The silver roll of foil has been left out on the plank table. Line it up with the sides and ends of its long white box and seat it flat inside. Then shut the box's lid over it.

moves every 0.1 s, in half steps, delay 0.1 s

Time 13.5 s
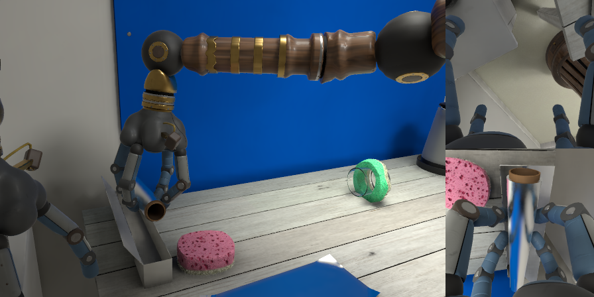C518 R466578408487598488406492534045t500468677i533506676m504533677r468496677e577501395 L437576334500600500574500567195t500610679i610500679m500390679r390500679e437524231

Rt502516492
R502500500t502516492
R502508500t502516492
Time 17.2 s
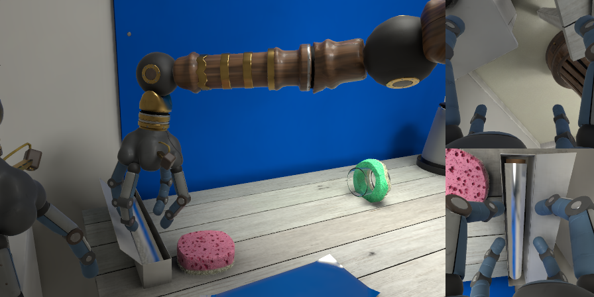C518 R464586412491599491406494534074t500455678i545500679m499549680r449501681e571502392 L437576334500600500574500567195t500610679i610500679m500390679r390500679e436524231

R487466514518502491500
R494482508511502495500
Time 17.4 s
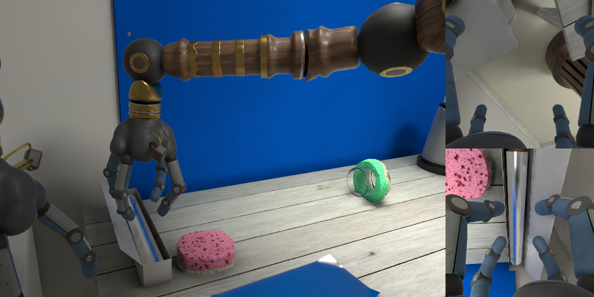C518 R462581414495600501406495535071t500455678i545500679m500546679r453500679e568498393 L437576334500600500574500567195t500610679i610500679m500390679r390500679e437524231

Rr501500500
hold
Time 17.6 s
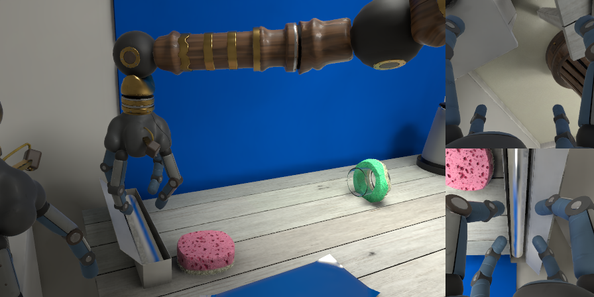C518 R461579416497600506407495535071t500455678i545500679m500546679r454500679e566496393 L437577334500600500574500567195t500610679i610500679m500390679r390500679e437524231

R504498499
hold
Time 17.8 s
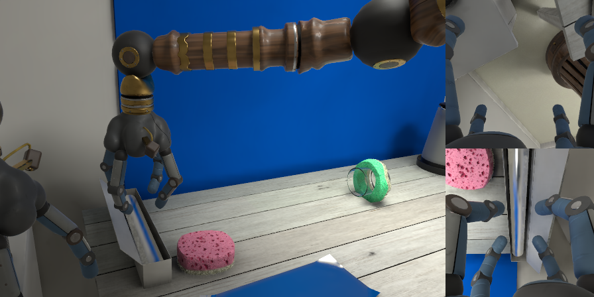C518 R461579416497600506407495535071t500455678i545500679m500546679r455500679e566496393 L437577334500600500574500567195t500610679i610500679m500390679r390500679e437524231

hold
hold
R504500499
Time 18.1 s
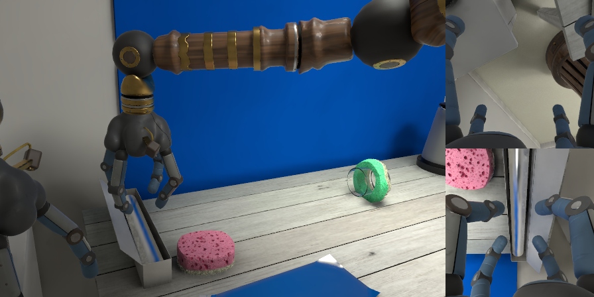C518 R461579416497600506407495535071t500455678i545500679m500545679r455500679e566496393 L437576334500600500574500567195t500610679i610500679m500390679r390500679e437524231

hold
hold
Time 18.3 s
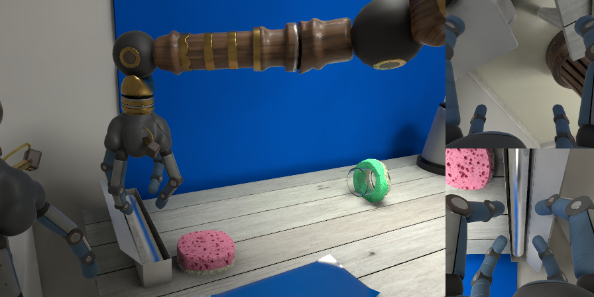C518 R461579416497600506407495535071t500455678i545500679m500545679r455500679e566496393 L437577334500600500574500567195t500610679i610500679m500390679r390500679e437524231

hold
R488498493t500499501i501500500r499500500e475490492
R474498486
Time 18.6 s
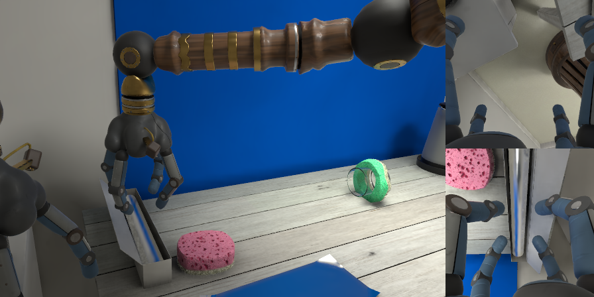C518 R461579416497600506407495535071t500455678i545500679m500545679r455500679e566496393 L437577334500600500574500567195t500610679i610500679m500390679r390500679e437524231

R457500478t500499500
R451504475
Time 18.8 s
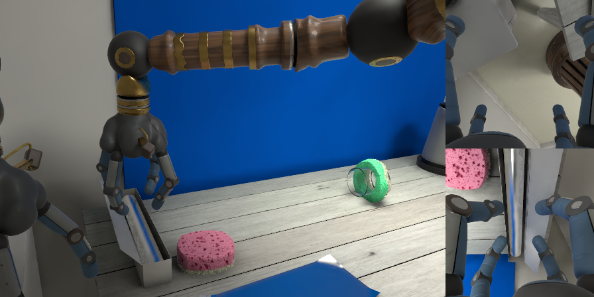C518 R458579414497600506407495535072t500454679i546500679m500545679r454500679e563495392 L437576334500600500574500567195t500610679i610500679m500390679r390500679e437524231

R460514479
R478530487
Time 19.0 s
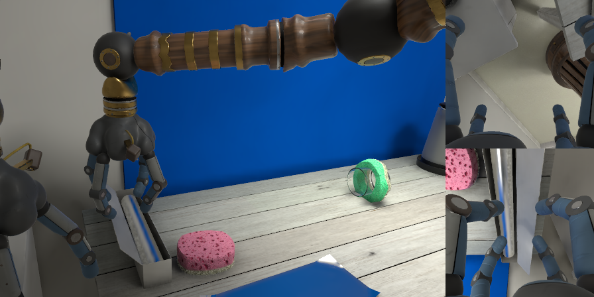C518 R452580412497600506407495535072t500454679i546500679m500545679r454500679e557494388 L437577334500600500574500567195t500610679i610500679m500390679r390500679e437524231

R495542495
R504546499
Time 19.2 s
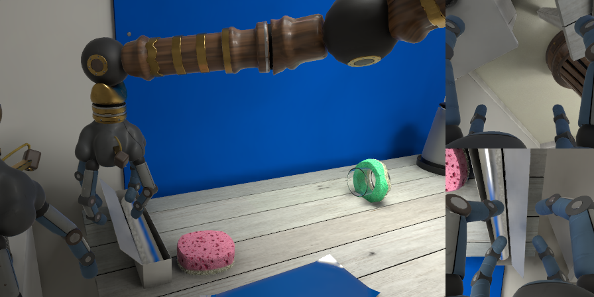C518 R449583411498600506407496535072t500454679i546500679m500545679r454500679e553495385 L437577334500600500574500567195t500610679i610500679m500390679r390500679e437524231

R515532502
R520512507
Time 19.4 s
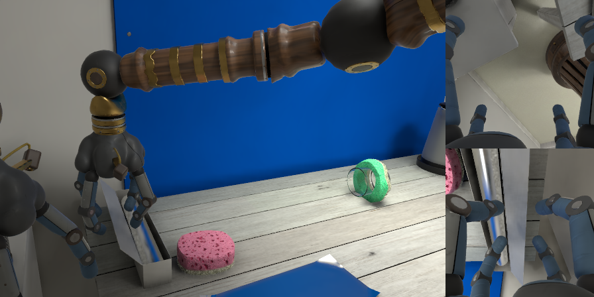C518 R449589411497600506407496535072t500454679i546500679m500545679r454500679e552498383 L437577334500600500574500567195t500610679i610500679m500390679r390500679e437524231

R532496513e518498516
R541488516
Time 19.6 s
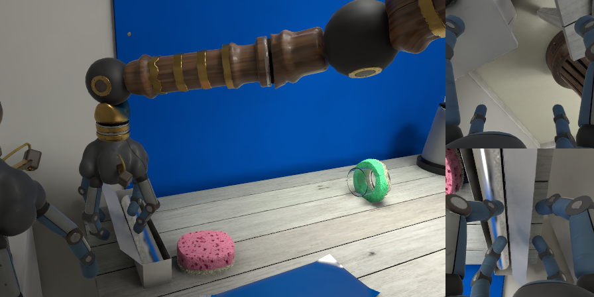C518 R451591411497600506407495535072t500454679i546500679m500545679r454500679e554499384 L437577334500600500574500567195t500610679i610500679m500390679r390500679e437524231

R544480518
R543482516m500500499
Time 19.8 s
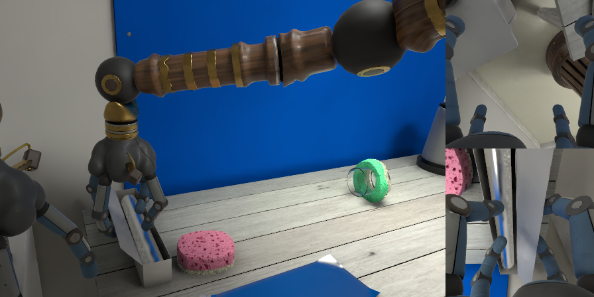C518 R455590413497600507407495535072t500454679i546500679m500545679r454500679e558498387 L437577334500600500574500567195t500610679i610500679m500390679r390500679e437524231

R544490518
R544498518
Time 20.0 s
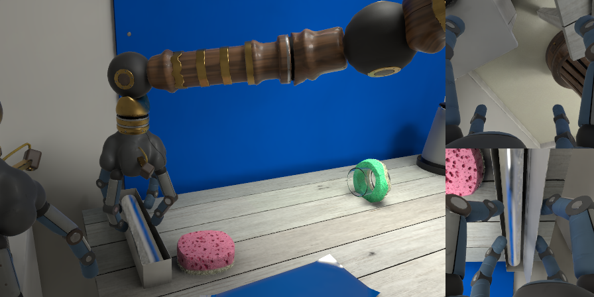C518 R460588415497600507407495535072t500454679i546500679m500545679r454500679e564499390 L437576334500600500574500567195t500610679i610500679m500390679r390500679e437524231

R541510516
R537522516
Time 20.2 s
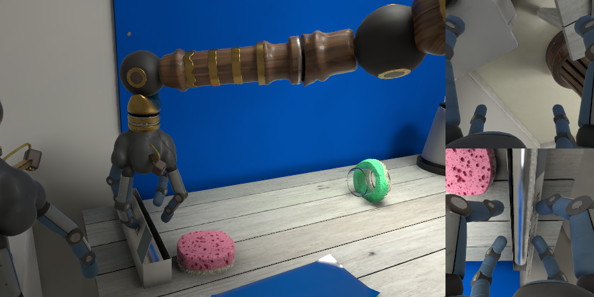C518 R465587417497600507407495535072t500454679i546500679m500545678r454500679e569500392 L437577334500600500574500567195t500610679i610500679m500390679r390500679e437524231

R528524512i499500500e508506500
R518522508
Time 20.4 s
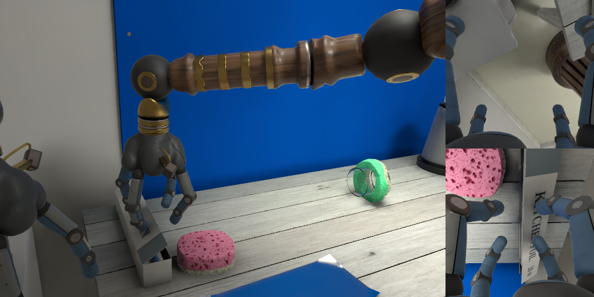C518 R469590419497600506407495535072t500454679i546500679m500545678r454500679e572502393 L437576334500600500574500567195t500610679i610500679m500390679r390500679e437524231

R511516503
R508510500
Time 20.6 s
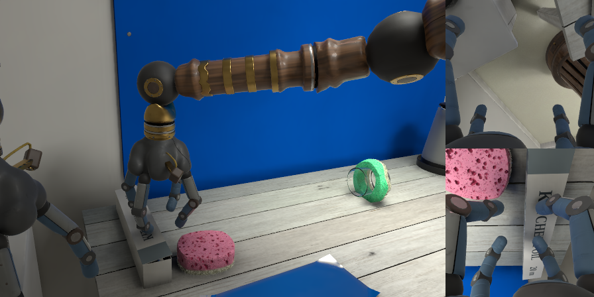C518 R471593420497600506407495535072t500454679i546500679m500545678r454500679e573502393 L437576334500600500574500567195t500610679i610500679m500390679r390500679e437524231

R506506499
R504506499i500499500
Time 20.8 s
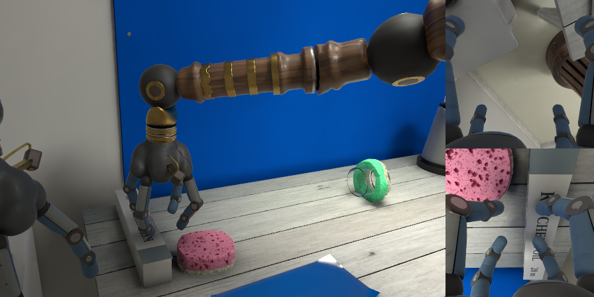C518 R471593420497600506407495535072t500454679i546501679m500545678r454500679e574502393 L437576334500600500574500567195t500610679i610500679m500390679r390500679e437524231

hold
Ri501498501
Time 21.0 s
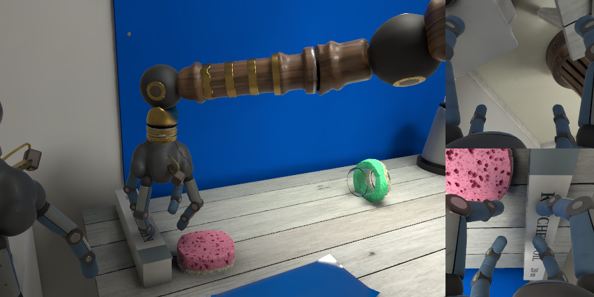C518 R471594420497600506407495535072t500454679i545501678m500545678r454500679e574503393 L437576334500600500574500567195t500610679i610500679m500390679r390500679e437524231

R504502499t500497500i504498501m500504500r497500500
R504494499t500491500i511498501m500509500r491500500
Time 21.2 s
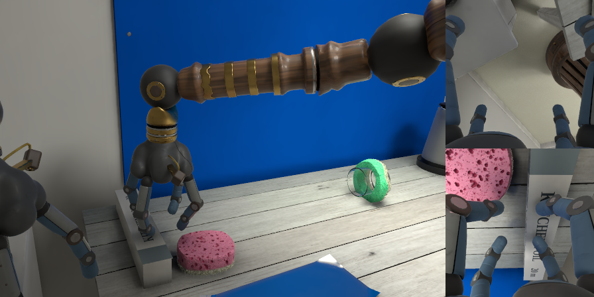C518 R471594420496600505407495535072t500454679i545501678m500545678r454500679e574503393 L437577334500600500574500567195t500610679i610500679m500390679r390500679e437524231

R504482499t500487500i519498501m500514500r486500500
R505458495t500484500i522499500m500517500r483500500
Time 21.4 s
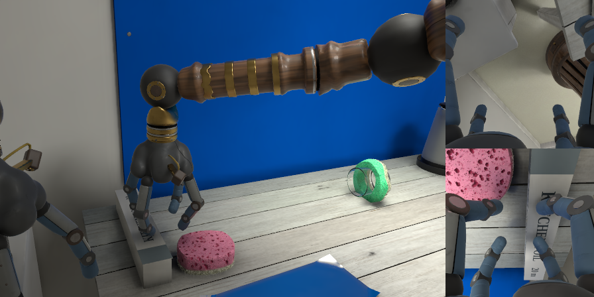C518 R471593420497600506407495535079t500450679i549500679m500549678r451500679e574503393 L437577334500600500574500567195t500610679i610500679m500390679r390500679e437524231

R510438491t500485500i516501500m500516500r484500500
R520430483i508501500e519474520
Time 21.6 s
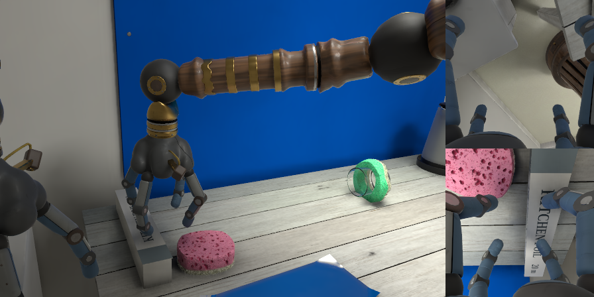C518 R472588420497600506407495535105t500437679i566499679m500562679r438500679e577500395 L437577334500600500574500567195t500610679i610500679m500390679r390500679e437524231

R531430474i502501500
R535434468
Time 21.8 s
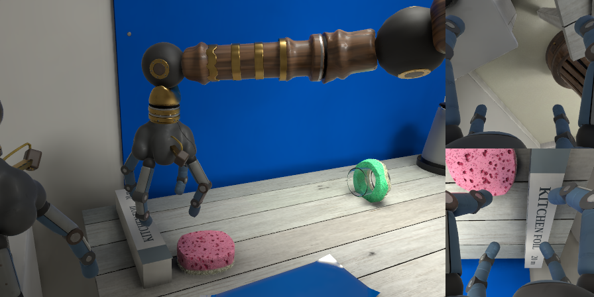C518 R474582419497600507407494535116t500432679i570500679m500567679r432500679e579499396 L437576334500600500574500567195t500610679i610500679m500390679r390500679e437524231

R537438468
R529452474
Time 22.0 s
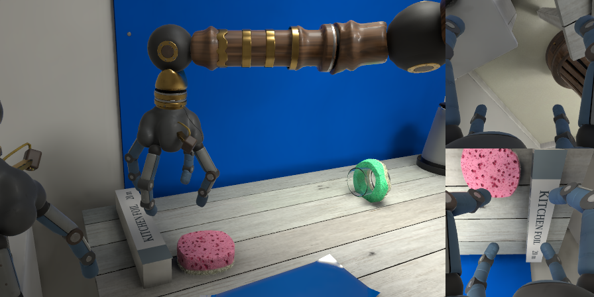C518 R478573414496600507407494535119t500430679i570500679m500569679r430500679e586497399 L437576334500600500574500567195t500610679i610500679m500390679r390500679e437524231

R518470483
R510486491e497490505
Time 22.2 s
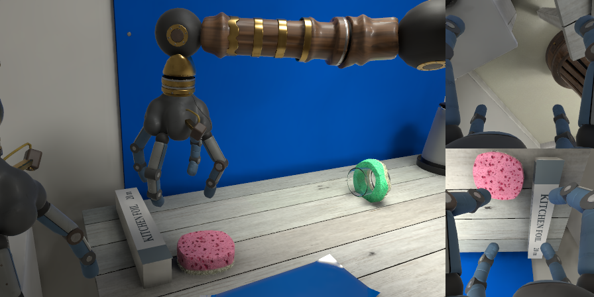C518 R481569412496600507407494535119t500430679i570500679m500569679r430500679e588496400 L437576334500600500574500567195t500610679i610500679m500390679r390500679e437524231

R503494497
hold
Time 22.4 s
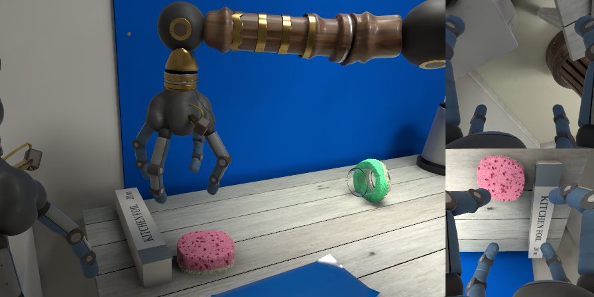C518 R482567411497600507407495535119t500430679i570500679m500569679r430500679e589496401 L437577334500600500574500567195t500610679i610500679m500390679r390500679e437524231

hold
hold
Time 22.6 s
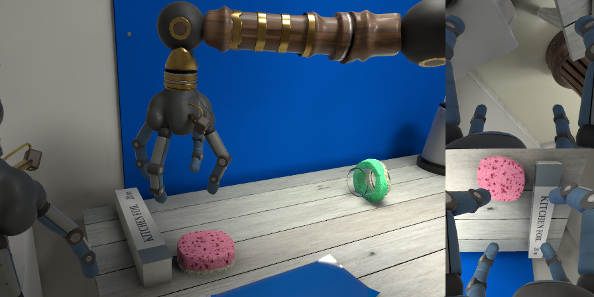C518 R482567411497600506407495535119t500430679i570500679m500569679r430500679e588495401 L437577334500600500574500567195t500610679i610500679m500390679r390500679e437524231

hold
hold
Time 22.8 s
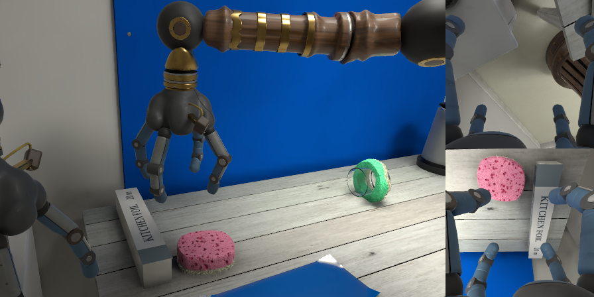C518 R482567411497600506407495535119t500430679i570500679m500569679r430500679e588495401 L437576334500600500574500567195t500610679i610500679m500390679r390500679e437524231

hold
hold
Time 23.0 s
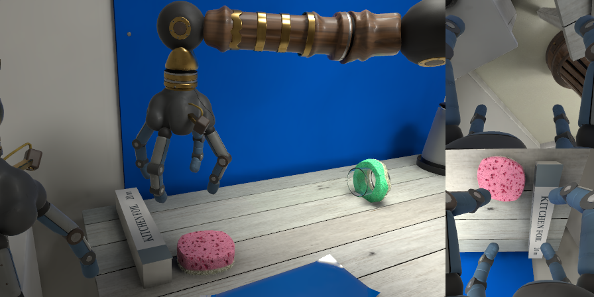C518 R482567411497600506407495535119t500430679i570500679m500569679r430500679e588495401 L437576334500600500574500567195t500610679i610500679m500390679r390500679e437524231

hold
hold
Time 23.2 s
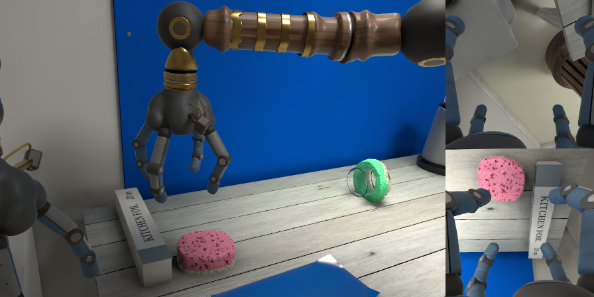C518 R482567411497600506407495535119t500430679i570500679m500569679r430500679e588495401 L437577334500600500574500567195t500610679i610500679m500390679r390500679e437524231

hold
hold
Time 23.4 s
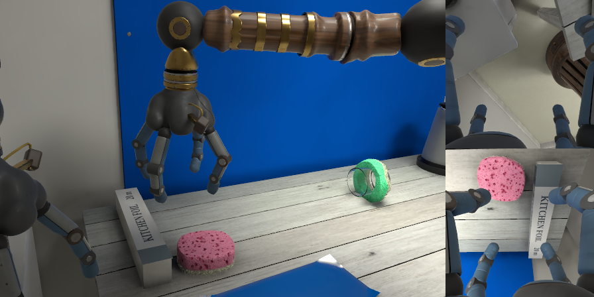C518 R482567411497600506407495535119t500430679i570500679m500569679r430500679e588495401 L437577334500600500574500567195t500610679i610500679m500390679r390500679e437524231

done
